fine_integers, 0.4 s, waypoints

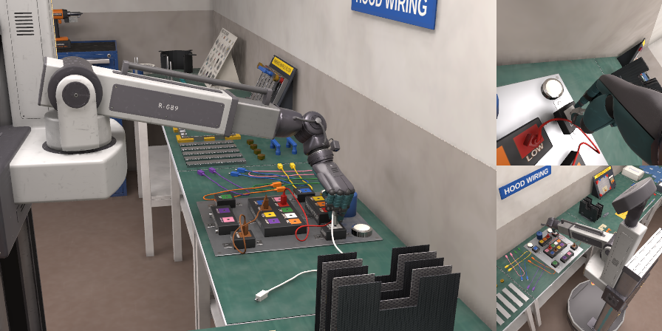R 652 -14 56, -8 -2 -100, 50 -87 -2, 0, tips 13 36 122, 16 59 122, 7 33 71, -8 29 65, -17 31 58. Base. Camera 225 -1384 678, 14 93 -33, 99 -15 0
65178,-1388,5637,30297,8110,-1353,0,1341,3643,12187,1642,5897,12167,693,3272,7118,-754,2886,6450,-1715,3058,5756,0,0,0

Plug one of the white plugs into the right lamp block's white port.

65198,-1382,5547,30301,8113,-1348,0,1546,4450,11983,1766,5120,11974,690,3271,7071,-779,2899,6313,-1627,3074,5814,7,10,-1
